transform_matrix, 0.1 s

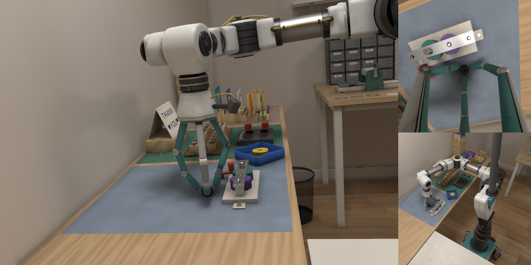R 513 123 23, 0 0 -100, 72 70 0, 33, tips 0 -22 200, 20 12 199, -20 11 199. Camera 339 811 311, 24 -94 -23, -97 -22 -12
matrix: -0.696 0.718 0.000 0.513 0.718 0.696 0.000 0.123 0.000 0.000 -1.000 0.023; gripper: 0.033; thumb: 0.000 -0.022 0.200; index: 0.020 0.012 0.199; middle: -0.020 0.011 0.199

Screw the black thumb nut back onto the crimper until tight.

matrix: -0.698 0.716 -0.001 0.513 0.716 0.698 0.000 0.123 0.000 -0.001 -1.000 0.014; gripper: 0.025; thumb: 0.000 -0.017 0.200; index: 0.016 0.010 0.199; middle: -0.016 0.009 0.199
